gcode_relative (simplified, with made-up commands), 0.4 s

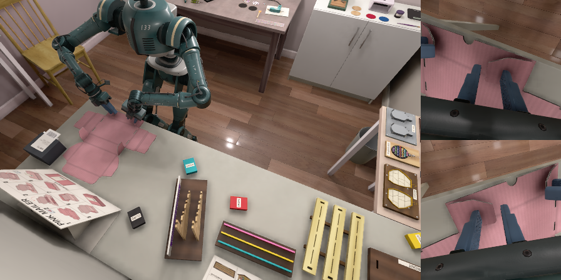R 412 -47 36, -4 42 -91, -8 90 42, 30. L 403 80 35, 4 -41 -91, -9 91 -41, 30. Base. Camera 884 806 976, -49 -26 -83, -47 88 1

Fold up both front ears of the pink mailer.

T1 G91 G1 X0.6 Y-12.2 Z17.2 A-8.6 B-0.8 C0.1 S40.0
T2 G91 G1 X-0.8 Y11.9 Z16.8 A8.3 B0.6 C0.0 S39.5
